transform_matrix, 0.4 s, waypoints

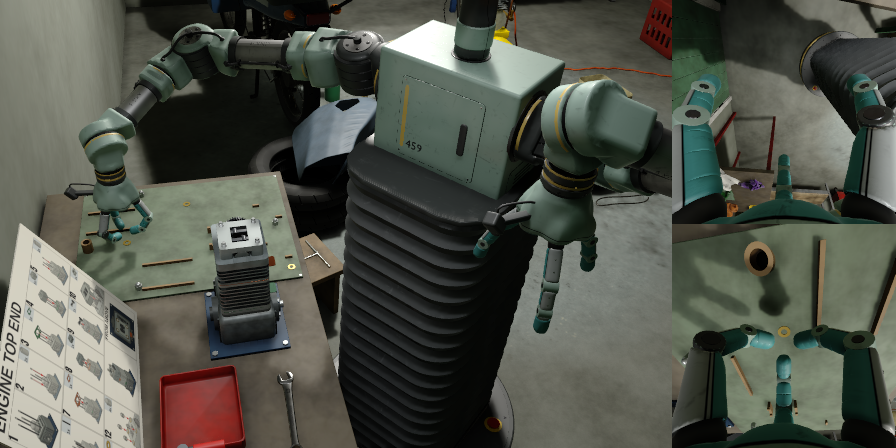R 420 -566 29, 0 0 -100, -97 -26 0, 24, tips 0 -20 133, 18 10 133, -17 10 132. L 339 300 387, 0 0 -100, 0 -100 0, 142, tips 0 82 147, 71 -41 147, -71 -41 147. Base. Camera 993 471 971, -61 -47 -63, -63 77 3
right matrix: 0.259 -0.966 0.001 0.420 -0.966 -0.259 0.004 -0.566 -0.004 -0.002 -1.000 0.029; gripper: 0.024; thumb: 0.000 -0.020 0.133; index: 0.018 0.010 0.133; middle: -0.017 0.010 0.132
left matrix: 1.000 0.002 -0.001 0.339 0.002 -1.000 -0.001 0.300 -0.001 0.001 -1.000 0.387; gripper: 0.142; thumb: 0.000 0.082 0.147; index: 0.071 -0.041 0.147; middle: -0.071 -0.041 0.147
base: 0.000 0.000 0.000

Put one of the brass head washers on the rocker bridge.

right matrix: 0.609 -0.794 -0.003 0.420 -0.794 -0.609 -0.002 -0.566 0.000 0.004 -1.000 0.015; gripper: 0.025; thumb: 0.000 -0.021 0.132; index: 0.018 0.010 0.132; middle: -0.018 0.010 0.132
left matrix: 1.000 0.002 -0.001 0.338 0.002 -1.000 -0.001 0.300 -0.001 0.001 -1.000 0.387
